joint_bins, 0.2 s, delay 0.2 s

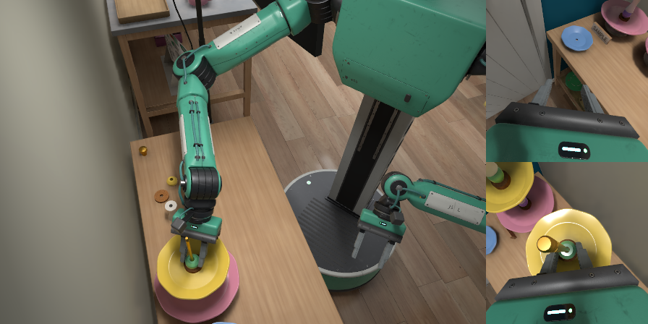R joints 61 33 -72 84 50 -60 -151, 742 -150 180, 49 20 -85, 40 -92 2, 36. L joints 23 45 -73 130 -12 -91 -91, 436 195 120, 70 17 -70, 23 -97 -1, 59. Torso joints 744. Base. Camera 956 170 1051, -48 -37 -79, -62 79 1

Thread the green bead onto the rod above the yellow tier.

128 128 128 128 128 128 128 118 128 128 128 128 128 128 128 138 128 128 128 128
